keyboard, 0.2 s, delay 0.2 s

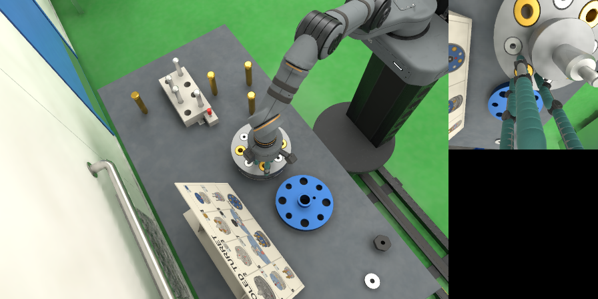R 24 1033 422, 0 100 0, -13 0 99, 44. Base. Camera 1122, -10 90 42, 99 11 0

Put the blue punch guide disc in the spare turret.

> d5 r15 s4 q1 j1 z40
